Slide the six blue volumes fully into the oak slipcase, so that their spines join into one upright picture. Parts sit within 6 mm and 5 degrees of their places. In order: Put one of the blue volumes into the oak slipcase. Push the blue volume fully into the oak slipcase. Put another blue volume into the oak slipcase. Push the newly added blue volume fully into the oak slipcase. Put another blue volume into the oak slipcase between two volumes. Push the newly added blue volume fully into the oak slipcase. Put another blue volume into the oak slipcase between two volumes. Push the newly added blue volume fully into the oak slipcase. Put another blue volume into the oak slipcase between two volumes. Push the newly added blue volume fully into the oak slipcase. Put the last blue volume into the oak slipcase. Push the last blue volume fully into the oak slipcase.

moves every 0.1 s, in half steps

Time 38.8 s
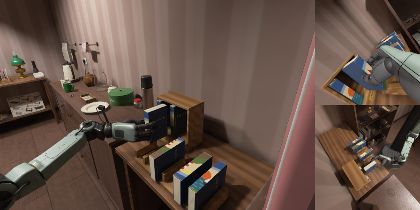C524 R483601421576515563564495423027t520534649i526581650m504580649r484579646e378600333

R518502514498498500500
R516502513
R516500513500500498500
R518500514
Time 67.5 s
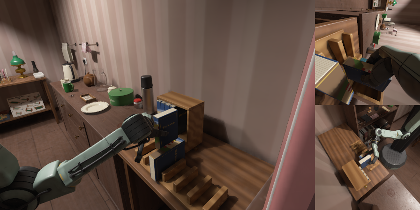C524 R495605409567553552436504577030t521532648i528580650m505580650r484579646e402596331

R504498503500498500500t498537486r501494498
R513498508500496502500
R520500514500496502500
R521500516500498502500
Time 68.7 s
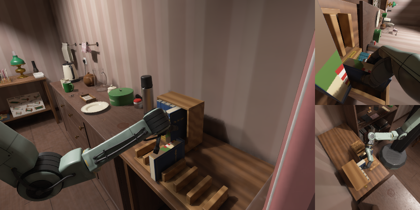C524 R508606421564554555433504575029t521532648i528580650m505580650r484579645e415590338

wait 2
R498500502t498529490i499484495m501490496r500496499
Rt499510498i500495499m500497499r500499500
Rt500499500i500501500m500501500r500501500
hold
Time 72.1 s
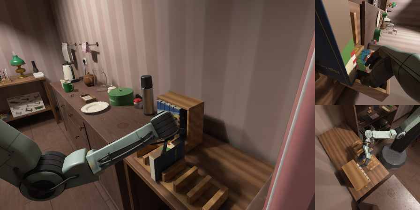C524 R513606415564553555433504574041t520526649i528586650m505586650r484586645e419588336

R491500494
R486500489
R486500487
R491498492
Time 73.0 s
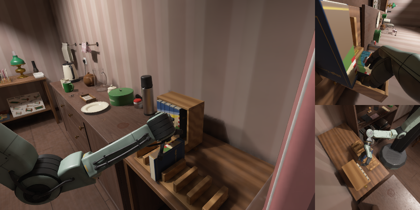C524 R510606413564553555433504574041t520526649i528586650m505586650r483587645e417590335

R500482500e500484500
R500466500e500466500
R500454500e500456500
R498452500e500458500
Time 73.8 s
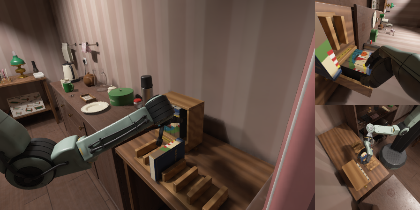C524 R510592413564553555433504574041t520526649i528586650m505586650r483587645e417576335

hold
hold
hold
R499500494495500507500t500501500i500499500m500499500r501499500
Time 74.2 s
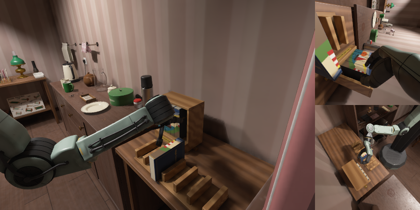C524 R510592413564553555433504574041t520526649i528586650m505586650r483587645e417576335

R497502485486500518500
R498506477476500528500
R497510471471500537500r500499500
R498510469468500541500
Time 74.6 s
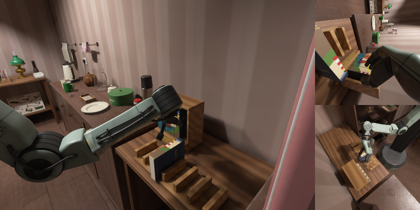C524 R509594408552572546432502574040t520527649i528585650m505586650r484586645e424572337

R498510467464502542500
R498510467464502542500
R496510469464502542500
R496510469464502542500
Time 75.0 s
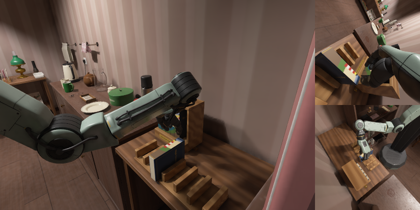C524 R507598399526594522433501574040t520527649i528585650m505585650r484586645e437561342

R495512471466502540500
R495512473469502537500
R493510474471502533500
R492508476476502528500
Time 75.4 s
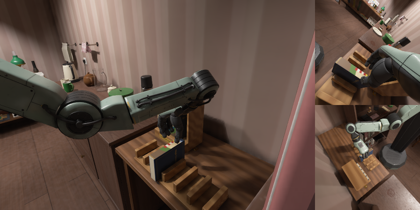C524 R505601393501600501434500575040t520527649i528585650m505585650r484586645e449547346

R491506482482502521500
R492504486488502512500
R497502495493500505500
R500500500
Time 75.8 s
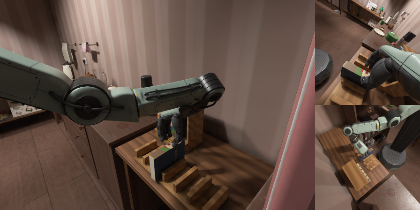C524 R503602388487598489435500576040t520527649i528585650m505585650r484586645e453541348

hold
hold
hold
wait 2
R502502500
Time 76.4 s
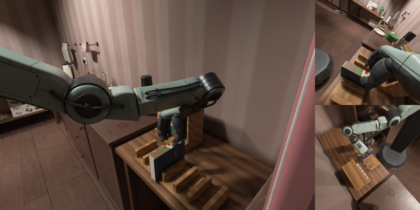C524 R503602388487598488434500575040t520527649i528585650m505585650r484586645e454540348

hold
R500500500
hold
hold
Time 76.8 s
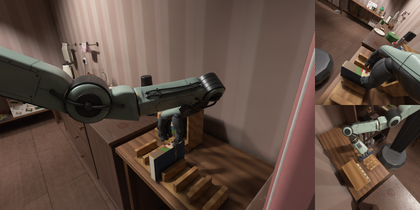C524 R503602388487598488434500575040t520527649i528585650m505585650r484586645e454540348

R498510502
R496522501502502500500
R498528502
R500530500500500500500
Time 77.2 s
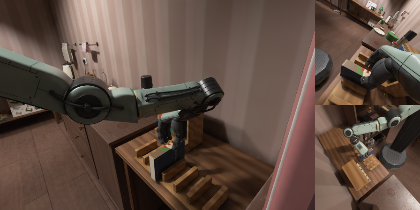C524 R503606389486598489435499576040t520527649i528585650m505585650r484586645e454540348

R500530500
R500530500
R500526500
R502522500
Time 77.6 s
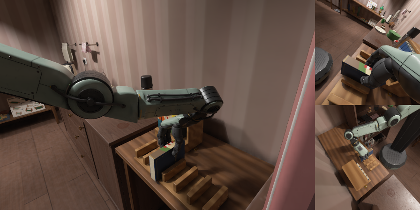C524 R503613389486598489435500576040t520527649i528585650m505585650r484586645e455537349

R500516500
hold
hold
hold
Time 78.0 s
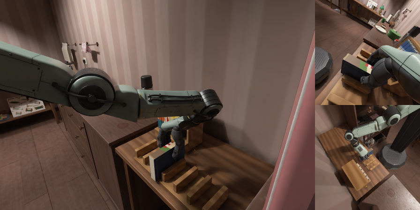C524 R503615389486598489435500576040t520527649i528585650m505585650r484586645e456536349

Rt500502500i500499500m500498500r500499500
Rt500506500i500495500m500494500r500495500
hold
Rt499506500i500495500m500494500r500495500
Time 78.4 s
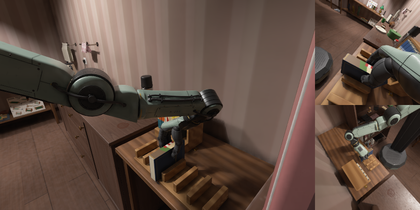C524 R503615389487598489435500576031t520531649i528581650m505581650r484582645e456536349

Rt499500500i500495500m500494500r500495500
Rt500506499i500497500m500497499r500494500
Rt502521494i499490497m500494497
Rt504536487i499484494m501492496r500496499
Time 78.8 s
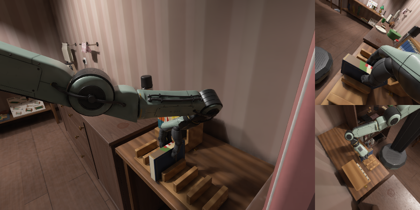C524 R503615389487598489435500576027t520532649i527578650m505578650r484577646e456536349

Rt504540484i499481493m501490495r500494498
R500496500t504540484i500479492m501488495
R500490500t503538485
R500482500
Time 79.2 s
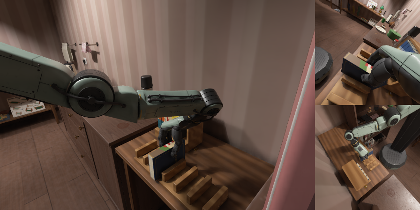C524 R503614389487598489435500576026t521534649i528579650m506578650r484577645e456537349

R500474500502500502500
R508462500506502501500
R518452501512504500500
R524456504519508495500
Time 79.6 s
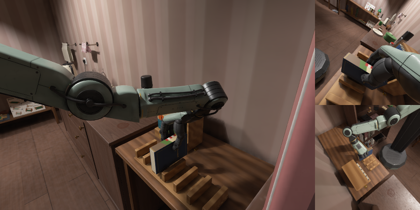C524 R505607389486599494436496577026t521534649i528579650m506578650r484577645e456538347

R527462509525512488500
R513472507523512486500
R497478504519508483500
R490484500517506483500
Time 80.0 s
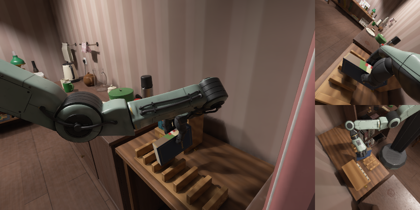C524 R508600391499599513441489580025t521534649i528579650m506578650r484577645e450548341

R488486500515506485500
R486484497515506483500
R478484496519502477500t501538485m500489496r501495498
R472484497521500473500
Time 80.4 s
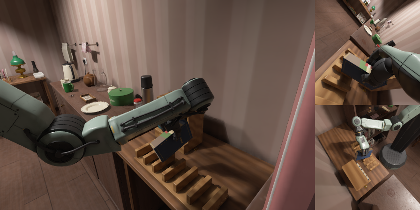C524 R506597391513596524442488581025t521534649i528578650m506578650r484576645e439561337

R470482498522500470500
R469482502525498464500
R470486509528498458500
R473490511528498456500
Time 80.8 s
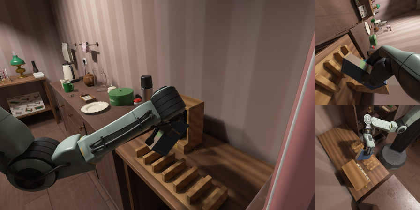C524 R501593393537583541438489578025t521534649i528578650m505578650r484576645e422574331

R479492512528498456500
R485494514527498456500
R489498516527500454500
R494498519527500454500t500538485
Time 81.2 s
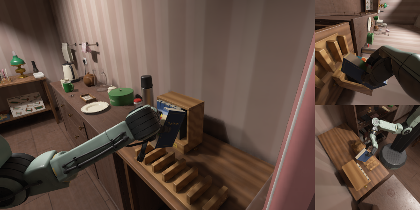C524 R498591397561556556435495576025t521534649i528578650m505578650r484576645e405582327

R498498520525502456500
R502498521525502456500
R505500519521502461500
R504500513516502470500
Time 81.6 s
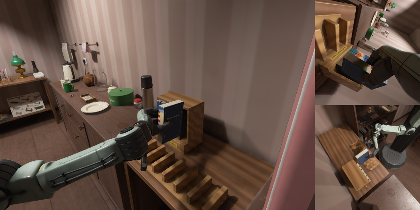C524 R500589402575521562436503577025t521534649i528578649m505578650r484577645e395585326

R502498509510502481500
hold
hold
R498500498500500498500
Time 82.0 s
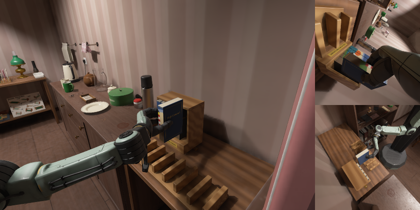C524 R500589403577515562437504577025t521534649i528578649m505578650r484577645e393585326

Rt499538485
R500498500
hold
hold
R498496500
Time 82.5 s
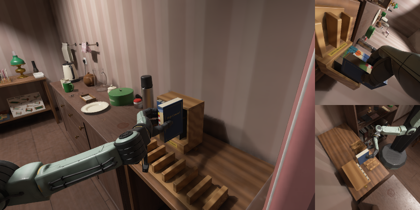C524 R500589403577514562437504577025t521534649i528578649m505578650r484577645e393585325

hold
hold
R500498502502498498500
hold
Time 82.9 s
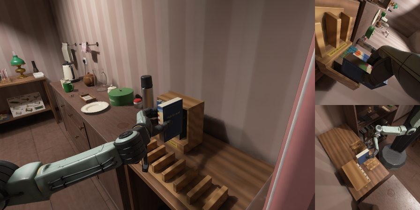C524 R500589403577514563436504577025t521534649i528578649m505578650r484577645e393585326

R500498500500500500500
R498508498e500508500
R498522500e500524500
R498538500e498538500
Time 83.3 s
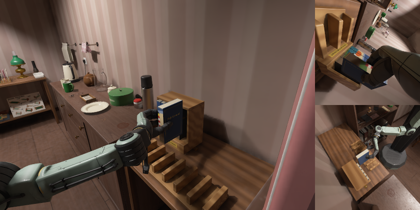C524 R500591403576514563436504577025t521534649i528578649m505578650r484577645e393587326

R500546500t498538484i499479493e498542500
R500546500e500542500
R500538500e500542500
R500524500e502538500
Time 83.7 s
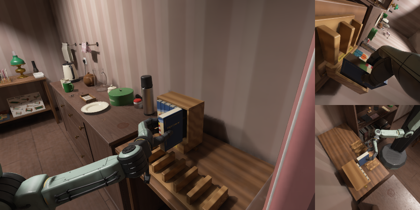C524 R500602403576514563436504577025t521534648i528579650m505578650r484577645e393597326

hold
hold
hold
hold
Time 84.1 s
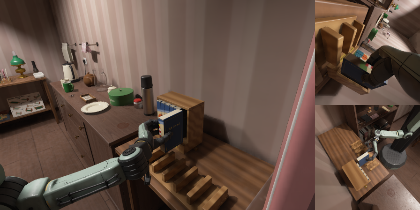C524 R500603403576514563436504577025t520534648i528579650m505578650r484577645e393599326

R506502501500500500500
R513506505498500502500
R517504509
R514500513
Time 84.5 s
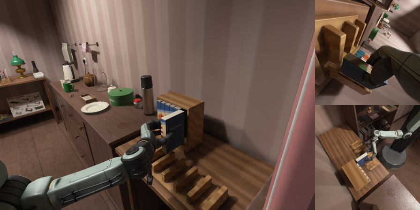C524 R502604404576516563436504577025t520534648i528579650m505578650r484577645e396598326

R506498511500498498500
R498498510
R495498507500498500500
R493498507
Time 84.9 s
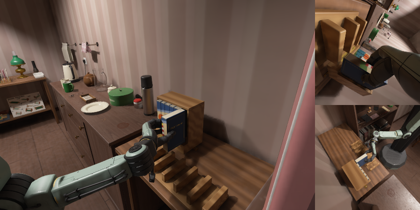C524 R503604406576515563435505576025t520534648i528579650m505578650r484577645e397598327

R495498503500500500500
R500500498
R501500496500500500500
R500498498
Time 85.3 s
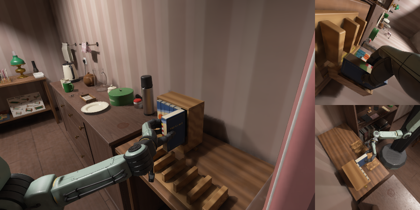C524 R503604406576516563436505576025t520534648i528579650m505578650r484577645e397598327

hold
hold
Rt498537486r501493498
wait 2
R498500498
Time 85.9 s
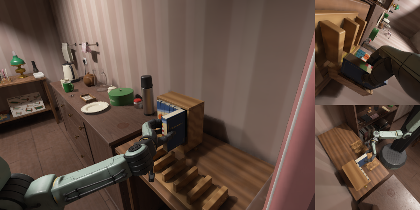C524 R503604406576516563436505576026t520534648i528579650m505578650r484577645e397598327

hold
hold
hold
R505496505500500500500
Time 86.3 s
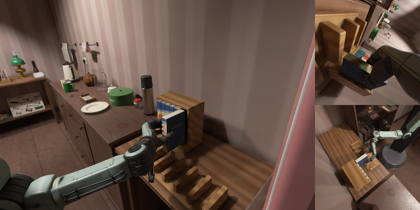C524 R503604406576517563436505576026t520534649i528579650m505578650r485577645e397598327

R512496510498500502500
R516496513
R514498511
R507500505
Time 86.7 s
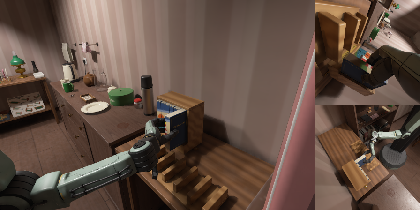C524 R506604409576518563436505576026t520534649i528579650m505578650r485577645e400597328

R500498502
hold
hold
R507498505
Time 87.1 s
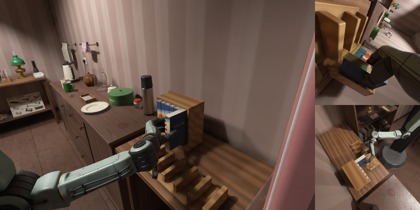C524 R506604409576518563436505576026t520534649i528579650m505578650r485577645e401597328

R514498511
R519498516502500498500
R519500518
R521500518
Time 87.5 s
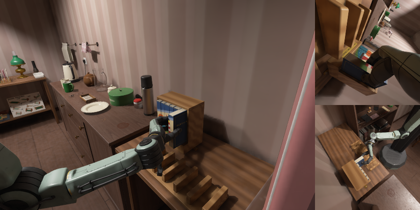C524 R511604412576517563436504577026t520534649i528579650m505578650r485577646e405596330

R521500518500500498500
R519500516
R517498515502500498500
R510498510
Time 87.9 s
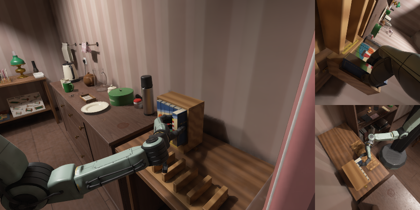C524 R515605416576516563436504577026t520534649i528579650m505578650r485577646e409594332

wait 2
R500500500t498529490i499484495m501492497r500494498
Rt499510498i500494499m500497499r500498499
Rt500499500i500501500m500501500r500501500
hold
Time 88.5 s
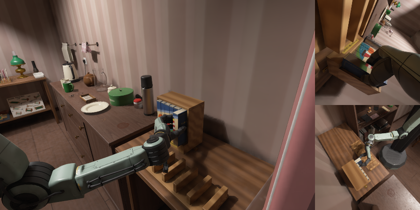C524 R515605416576516563436504577029t521532649i528580650m505579650r484578646e410593332

Ri500501500m500501500r500501500
Rt499500500i500501500m500501500r500501500
Rt499498500i500503500m500503500r500503500
Rt499495500i500506500m500505500r500506500
Ri500505500
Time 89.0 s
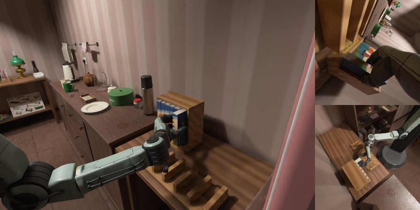C524 R515604416576516563436504577037t520528649i528585650m505584650r484583646e410593332

Rt499498500i499502500m500502500
R496500497t500501500i499499500
R486500489i500498500
R475500479t500501500
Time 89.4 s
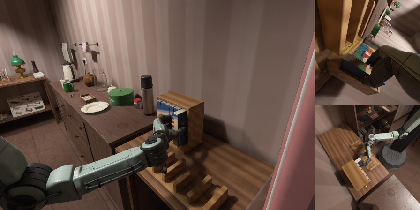C524 R513604414576516563436504577038t520528649i527585650m505585650r484585646e408594332

R466500473i500499500
R465500469
R480500468
R498500469
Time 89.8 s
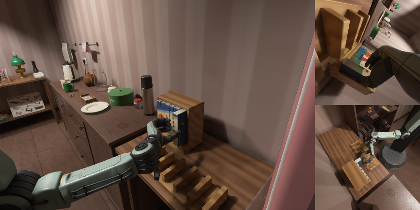C524 R507604408576516563436504577037t520528649i527584650m505585650r484585646e401597328

R513500472
R521500475
R524500492
R523500508
